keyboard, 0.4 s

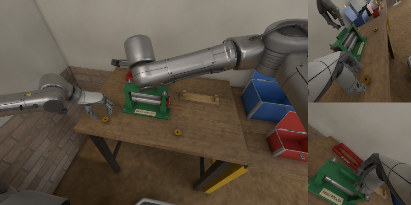R -21 383 468, 5 100 4, 22 -5 97, 21, tips 16 32 134, 25 69 135, 7 69 135, -11 44 66. L -244 518 394, 1 100 0, -89 1 -46, 44, tips 14 -21 134, 25 -80 136, 7 -81 135, -11 -82 132. Base. Head 9 47. Camera 573, 0 74 67, 100 0 0

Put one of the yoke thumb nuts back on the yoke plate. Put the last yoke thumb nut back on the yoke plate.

R> d62 f5 s68 k1 q4 j1 z23 thumb -1 -9 0 index 0 8 0 middle 0 9 0 ring 0 0 2 L> d1 x1
